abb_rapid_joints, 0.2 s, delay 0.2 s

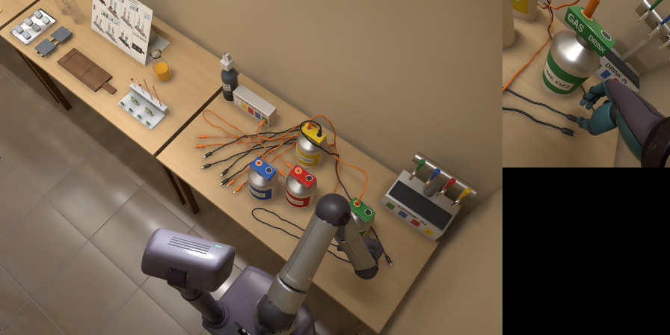R joints -6 58 -34 118 -53 -48 46, 481 -103 904, -1 4 -100, 99 12 -1, 22, tips 15 28 124, 24 65 126, 6 65 125, -10 40 66, -21 39 59. Torso joints 815. Base. Camera -78 -83 2588, 31 29 -91, 63 -77 -4
MoveAbsJ [-6.1,57.9,-33.9,117.9,-52.6,-47.8,45.6], vmax, fine, tool0;
g_MoveTo 21.9;
Set_thumb [15.2,28.4,124.4];
Set_index [23.9,65.3,125.5];
Set_middle [6.4,65.3,125.2];
Set_ring [-10.1,40.4,65.8];
Set_little [-21.2,39.2,59.5];
Set_torso [814.8];
Set_base [0.0,0.0,0.0];

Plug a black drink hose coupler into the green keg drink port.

MoveAbsJ [-5.3,69.8,-31.8,112.5,-44.2,-51.5,37.2], vmax, fine, tool0;
g_MoveTo 21.8;
Set_thumb [15.8,28.5,124.4];
Set_ring [-10.3,40.4,64.9];
Set_little [-20.9,39.1,59.5];
